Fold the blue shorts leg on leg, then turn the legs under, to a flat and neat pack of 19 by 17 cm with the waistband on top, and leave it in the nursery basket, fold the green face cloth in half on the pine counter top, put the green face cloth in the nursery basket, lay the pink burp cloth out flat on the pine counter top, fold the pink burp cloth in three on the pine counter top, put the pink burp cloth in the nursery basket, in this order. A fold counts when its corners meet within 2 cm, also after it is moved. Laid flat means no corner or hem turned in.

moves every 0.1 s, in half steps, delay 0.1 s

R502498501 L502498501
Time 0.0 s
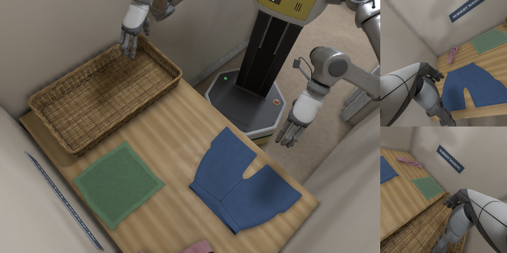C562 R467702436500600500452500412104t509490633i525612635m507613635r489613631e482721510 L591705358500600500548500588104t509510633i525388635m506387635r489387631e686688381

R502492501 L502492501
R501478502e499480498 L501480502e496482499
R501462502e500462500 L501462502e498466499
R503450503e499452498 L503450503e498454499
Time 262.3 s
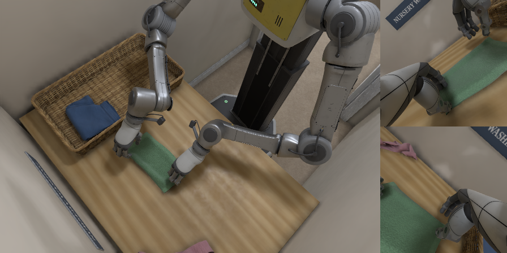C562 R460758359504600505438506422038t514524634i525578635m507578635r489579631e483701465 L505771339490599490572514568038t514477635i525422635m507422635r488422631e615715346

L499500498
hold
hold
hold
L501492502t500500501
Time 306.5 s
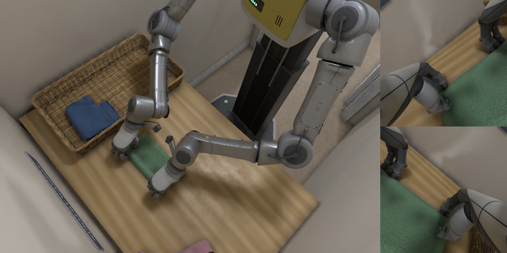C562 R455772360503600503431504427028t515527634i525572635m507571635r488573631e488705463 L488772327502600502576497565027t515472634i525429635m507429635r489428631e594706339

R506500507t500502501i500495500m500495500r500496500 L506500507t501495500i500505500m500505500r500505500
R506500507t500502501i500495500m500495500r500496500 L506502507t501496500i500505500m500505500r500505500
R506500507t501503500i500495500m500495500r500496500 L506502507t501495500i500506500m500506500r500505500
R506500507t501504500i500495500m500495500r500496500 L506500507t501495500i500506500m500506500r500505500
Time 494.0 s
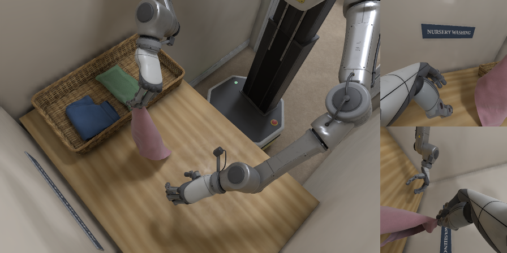C562 R473676359450579465542487410000t518546635i527555636m506551635r489552632e482621486 L503731319460579546576501565054t513485634i525415635m507415635r488414631e614658350

R487474499t502519493 L501496502505490503500
R492480500t502519493 L501498504502494501500
R497490503t502519493 L501498504
Rt502519493
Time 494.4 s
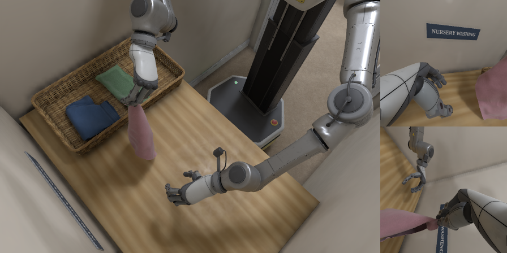C562 R471672358450579465542487410000t518546635i527555636m506551635r489552632e483616485 L503731319456577546573500569054t513485634i525415635m507415635r488414631e615658350

R501498504t502519493
Rt502519493
Rt502519493
Rt502519493
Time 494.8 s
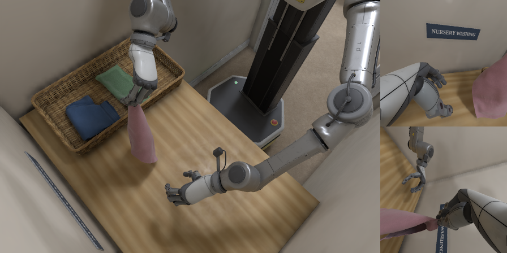C562 R470672358450579465542487410000t518546635i527555636m506551635r489552632e483616484 L503731319456577546573500569054t513485634i525415635m507415635r488414631e615658350

R502500506t502519493
Rt502519493
Rt502519493
Rt502519493
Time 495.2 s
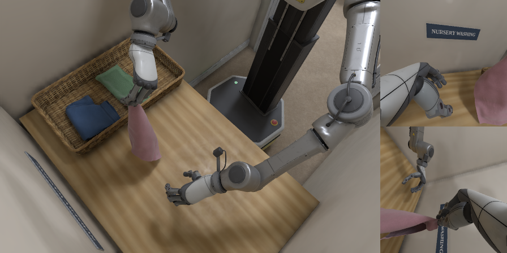C562 R471672358450579465542487410000t518546635i527555636m506551635r489552632e483616485 L503731319456577546573500569054t513485634i525415635m507415635r488414631e615658350

Rt502519493
Rt502519493
Rt502519493
Rt502519493
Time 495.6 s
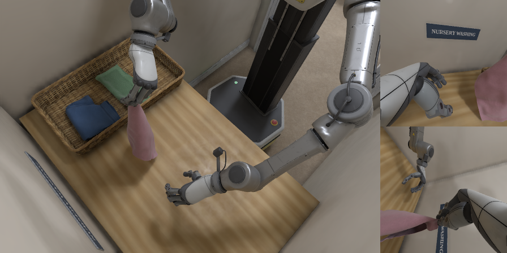C562 R470672358450579465542487410000t518546635i527555636m506551635r489552632e483616485 L503731319456577546573500569054t513485634i525415635m507415635r488414631e615658350

Rt502519492
Rt502519492
Rt502519493
Rt502519493
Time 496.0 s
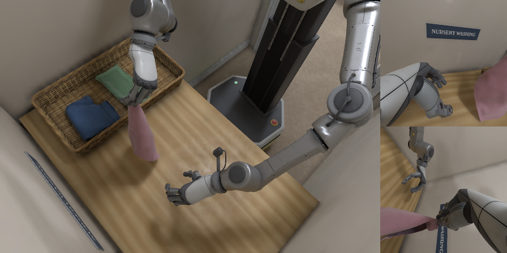C562 R470672358450579465542487410000t518546635i527555636m506551635r489552632e483616485 L503731319456577546573500569054t513485634i525415635m507415635r488414631e615658350

Rt502519493
Rt502519493
Rt502519493
Rt502519493
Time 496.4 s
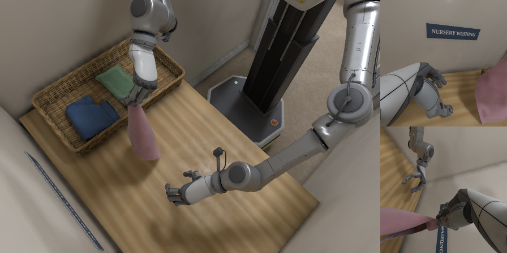C562 R470672358450579465542487410000t518546635i527555636m506551635r489552632e483616485 L503731319456577546573500569054t513485634i525415635m507415635r488414631e615658350

Rt502519493
Rt502519493
Rt502519493
Rt502519493
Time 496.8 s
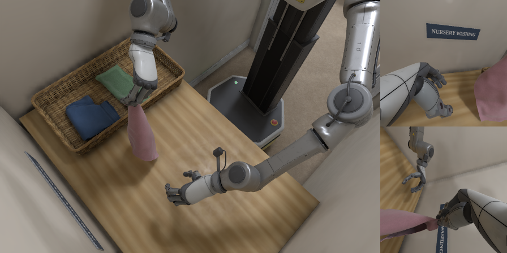C562 R470672358450579465542487410000t518546635i527555636m506551635r489552632e483616485 L503731319456577546573500569054t513485634i525415635m507415635r488414631e615658350

Rt502519493
Rt502519492
Rt502519492
Rt502519493
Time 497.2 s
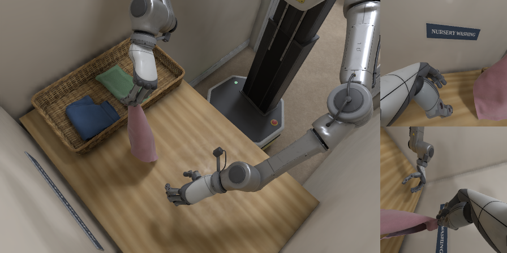C562 R470672358450579465542487410000t518546635i527555636m506551635r489552632e483616485 L503731319456577546573500569054t513485634i525415635m507415635r488414631e615658350

Rt502519493
Rt502519493
Rt502519493
Rt502519493
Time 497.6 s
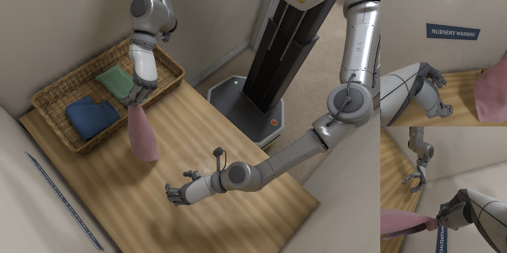C562 R470672358450579465542487410000t518546635i527555636m506551635r489552632e483616485 L503731319456577546573500569054t513485634i525415635m507415635r488414631e615658350

Rt502519493
Rt502519493
Rt502519493
Rt502519493
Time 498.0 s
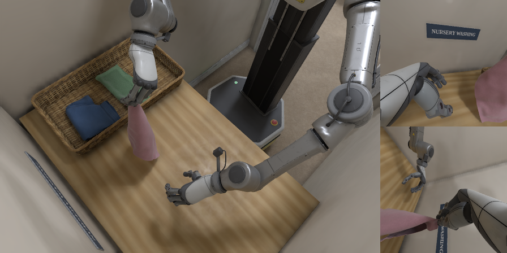C562 R470672358450579465542487410000t518546635i527555636m506551635r489552632e483616485 L503731319456577546573500569054t513485634i525415635m507415635r488414631e615658350

Rt502519493
Rt502519493
Rt502519492
Rt502519492
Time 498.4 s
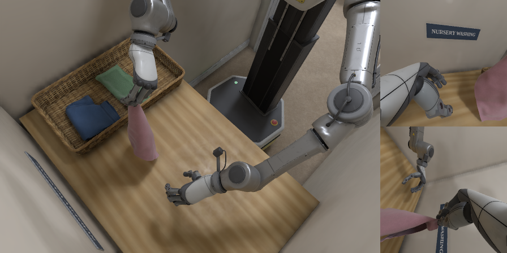C562 R470672358450579465542487410000t518546635i527555636m506551635r489552632e483616485 L503731319456577546573500569054t513485634i525415635m507415635r488414631e615658350

Rt502519493
Rt502519493
Rt502519493
Rt502519493
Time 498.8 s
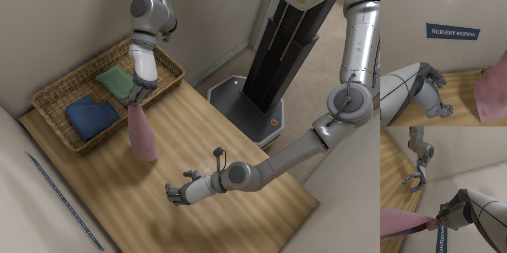C562 R470672358450579465542487410000t518546635i527555636m506551635r489552632e483616485 L503731319456577546573500569054t513485634i525415635m507415635r488414631e615658350

Rt502519493
Rt502519493
Rt502519493
Rt502519493
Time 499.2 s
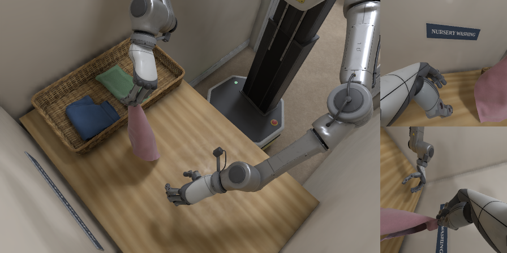C562 R470672358450579465542487410000t518546635i527555636m506551635r489552632e483616485 L503731319456577546573500569054t513485634i525415635m507415635r488414631e615658350

Rt502519493
Rt502519493
Rt502519493
Rt502519492
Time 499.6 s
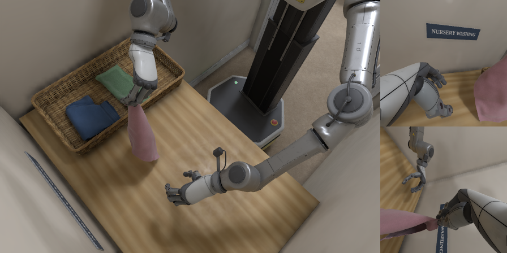C562 R470672358450579465542487410000t518546635i527555636m506551635r489552632e483616485 L503731319456577546573500569054t513485634i525415635m507415635r488414631e615658350

Rt502519492
Rt502518493
Rt502519493 L501496504501498502500
R501498504499506498500t502519493 L502494508
R499496504499512498500t502519493 L501492512502498501500
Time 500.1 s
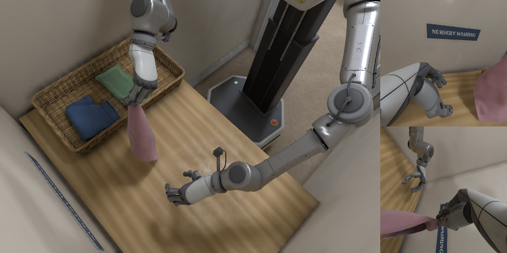C562 R470672358450579465542487410000t518546635i527555636m506551635r489552632e483616485 L503731319455576546572500569054t513485634i525415635m507415635r488414631e615658350

R499496504499514496500t502519493 L500490516503496503500
R499496504499516496500t502519493 L502490516503494503500
R498496507499518496500t502519493 L503490520503494503500
R497494505499520496500t502519493 L501488520504496505500
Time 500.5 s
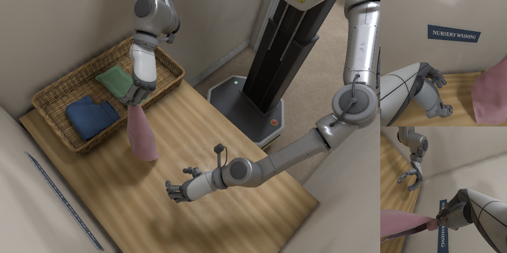C562 R470672358449581471531486406000t518546635i527555636m506551635r489552632e483618484 L503729321452575546570500572054t513485634i525415635m507415635r488414631e618658350

R497494505501520496500t502519493 L500488523504494505500
R499492504500522494500t502519493 L500488523504494505500
R499492504498524494500t502519493e513496480 L500486523504494505500
R497494505498524494500t502519493e513498480 L501486525504494507500
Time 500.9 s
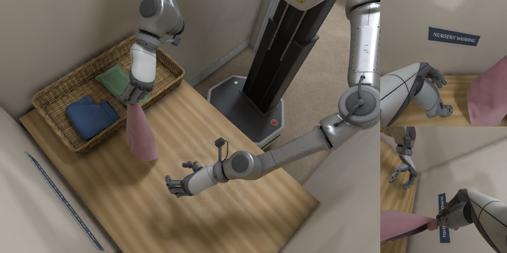C562 R469671358448583479516485402000t518546635i527555636m506551635r489552632e484619482 L503727326448572546567501574054t513485634i525415635m507415635r488414631e622659349

R495492504500524494500t502519493 L501486527504492507500
R495492504500526494500t502519492 L501486527504492507500
R497492505500526494500t502519492 L501486525504492507500
R495494505500528494500t502519493 L501486525505494505500
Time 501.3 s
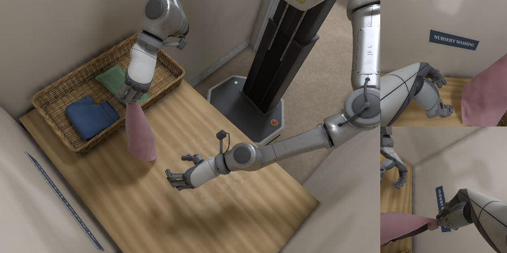C562 R468670359449585488497484401000t518546635i527555636m506551635r489552632e486618479 L502724330442568545562502578054t513485634i525415635m507415635r488414631e627661349

R495492505500528494500t502519493 L499484527506494507500
R497492503500526494500t502519493 L499484527504492507500
R495492504500526494500t502519493 L501486527504492507500
R495492505500528494500t502519493 L501484527506492507500
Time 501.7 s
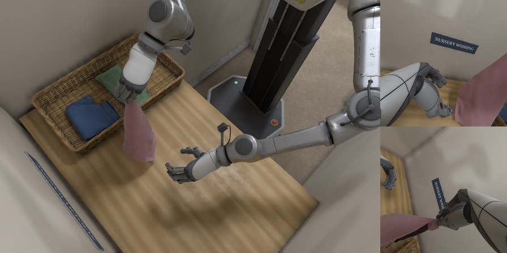C562 R467669359452588499477486404000t518546635i527555636m506551635r489552632e489618475 L502721335436563544558502582054t513485634i525415635m507415635r488414631e631664350

R493492506498528494500t502519493 L499486527506494507500
R495492505498526494500t502519493 L499486527504494505500
R495494505500526494500t502519493 L501486527504492505500
R495492505501524496500t502518493 L501486525504492507500
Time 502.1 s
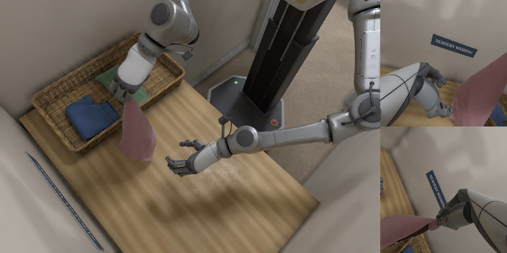C562 R465668360458590507457487411000t518546635i527555636m506551635r489552632e493618470 L502719340431559543553501584054t513485634i525415635m507415635r488414631e634667351

R495492505501524496500t502518493 L500486523504494507500
R495492505500524494500t502518493 L500488523504494505500
R495494505500522494500t502518493 L500488523504494505500
R497494505499520496500t502518493 L500488523504494505500
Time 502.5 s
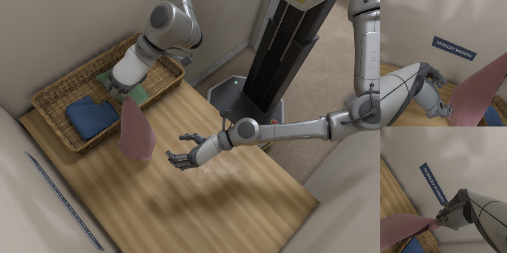C562 R464667360464592515442490419000t518546635i527555636m506551635r489552632e498618465 L501716344427555540549501587054t513485634i525415635m507415635r488414631e636671353

R495494505499518496500t502518493e530500473 L500488521504496505500
R497494505499516496500t502518493 L501490518503496503500e501524512
R497494505499516498500t502518493 L500490516503496503500e499524513
R500494506501514498500t502518493 L500492515503496503500e498518509
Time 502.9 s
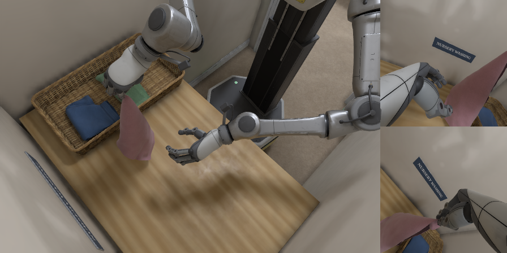C562 R464667361469593519431492428000t518546635i527555636m506551635r489552632e503618461 L501714347424552539546500589054t513485634i525415635m507415635r488414631e638675355

Rt502518493 Le495510505
R502498506500502500500t502518493 L500496506
Rt502518493
Rt502518493 L501498504
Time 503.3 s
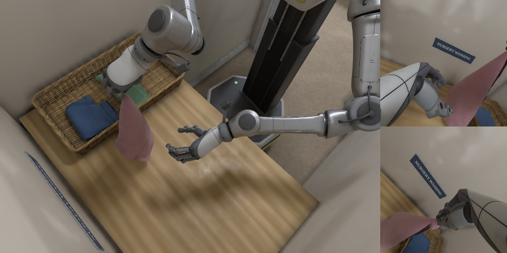C562 R464666361471593521428493431000t518546635i527555636m506551635r489552632e506618459 L501714349423550539545500590054t513485634i525415635m507415635r488414631e638677356

Rt502518493
Rt502518493
Rt502518493
Rt502518493
Rt502518493
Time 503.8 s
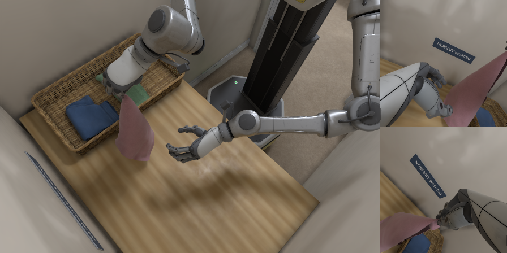C562 R463666361471593521428493431000t518546635i527555636m506551635r489552632e506618459 L501714349423550539545500589054t513485634i525415635m507415635r488414631e638678356

Rt502518493
R502498506501498502500t502518493
R501498504500496506500t502518493
R501498502500492508500t502518493
R502498501501488510500t502518493
R502498501500488515500t502518493
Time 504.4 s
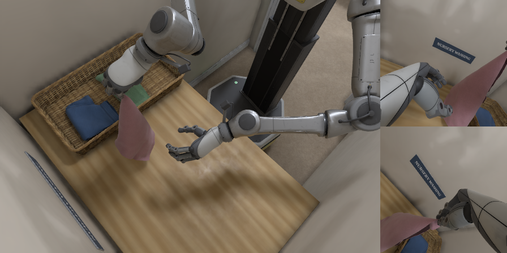C562 R463666360467592520430491429000t518546635i527555636m506551635r489552632e505618459 L501714349423550539545500589054t513485634i525415635m507415635r488414631e638678356

R502498501500486515500t502518493
R502498501500486515500t502518493
R502500499500484516500t502518493
R502500499501484518500t502518493
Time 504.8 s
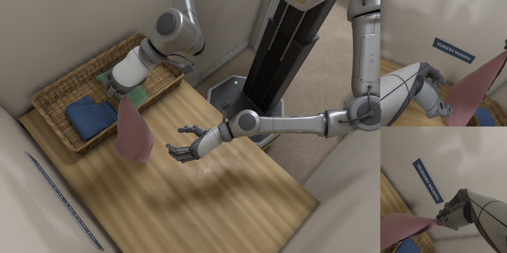C562 R463666359456588517439484422000t518546635i527555636m506551635r489552632e502618462 L501714349423550539545500589054t513485634i525415635m507415635r488414631e638677356

R502500499501484518500t502518493
R502500499501482518500t502518493
R502500499501482520500t502518493
R500500500501480520500t502518493
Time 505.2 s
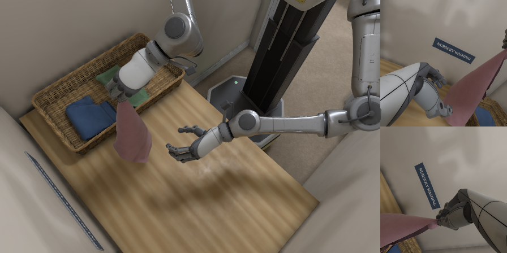C562 R463666358442581511452477415000t518546635i527555636m506551635r489552632e499618464 L501714349423550539545500589054t513485634i525415635m507415635r488414631e638678356

R500500500501480520500t502518493
R500502500501480520500t502518493e493504506
R502502499501480520500t502518493
R502500499501480520500t502518493
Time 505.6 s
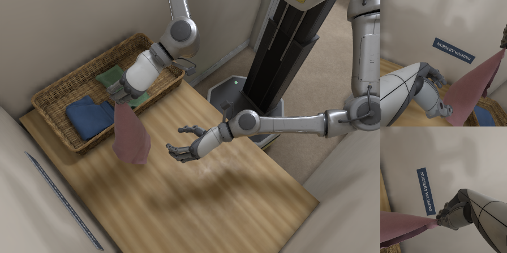C562 R462666357429570502469472409000t518546635i527555636m506551635r489552632e497619467 L501714349423550539545500589054t513485634i525415635m507415635r488414631e638678356

R500500500501480520500t502518493
R500500500501480520500t502518493
R500500500502480522500t502518493
R498500501500480523500t502518493
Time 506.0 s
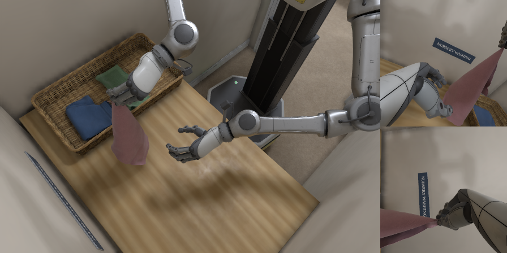C562 R462666355420559492487470406000t518546635i527555636m506551635r489552632e494619469 L501714349423550539545500589054t513485634i525415635m507415635r488414631e638678356

R498502499501480520500t502518493
R499502498501480518500t502518493
R498500501501482518500t502518493e495506505
R498500501501482518500t502518493
